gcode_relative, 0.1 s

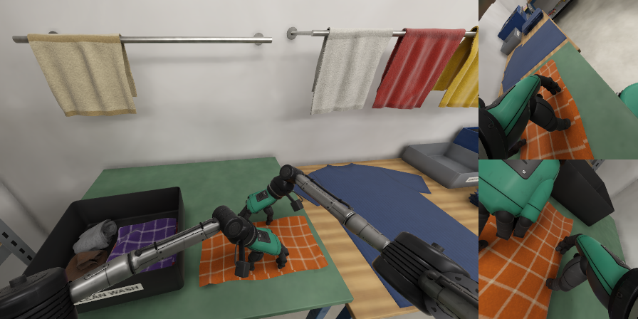R 527 -142 879, 0 -1 -100, 2 100 -1, 66, tips 15 6 124, 24 87 125, 7 88 125, -10 40 66, -21 39 60. L 383 -136 879, 0 0 -100, -1 100 0, 66, tips 15 -7 125, 23 -87 126, 7 -87 125, -10 -40 66, -21 -39 59. Base. Head -9 31. Camera 103 -14 1435, 83 -13 -55, -15 -99 0

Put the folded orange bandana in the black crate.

T1 G91 G1 X-0.9 Y0.0 Z-2.0 A0.0 B0.0 C0.0 S65.8
T2 G91 G1 X0.0 Y-0.1 Z-1.0
